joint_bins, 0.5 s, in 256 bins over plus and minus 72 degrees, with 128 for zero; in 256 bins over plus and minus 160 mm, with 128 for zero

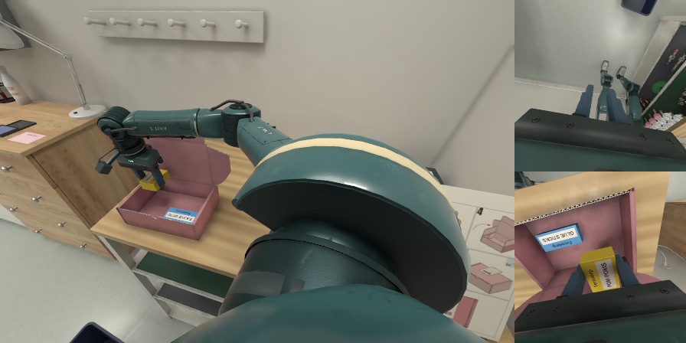R joints 78 48 -79 71 -105 91 -78, 554 -378 980, 1 -12 -99, 99 17 -1, 50. L joints 85 53 -85 95 97 -100 47, 437 273 1023, -24 -2 -97, 8 -100 1, 26. Torso joints 463. Base. Head -66 39. Camera 64 -79 1402, 32 -71 -63, -91 -41 0

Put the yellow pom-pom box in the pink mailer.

127 125 127 121 127 126 124 103 128 128 128 128 128 128 128 59 128 128 128 128 128 128
